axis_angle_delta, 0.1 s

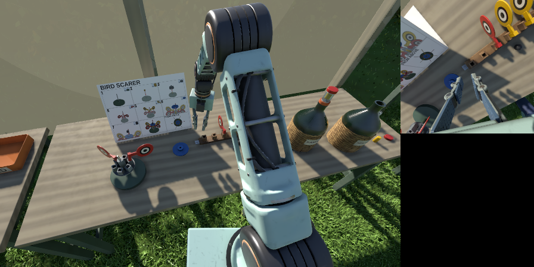R 563 133 143, -4 6 -100, -16 -99 -5, 26. Base. Camera -4 135 772, 63 0 -77, -1 -100 0

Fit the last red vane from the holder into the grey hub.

position: 2.5 -4.8 -1.0; rotation: -0.11 -0.17 0.98 9.0
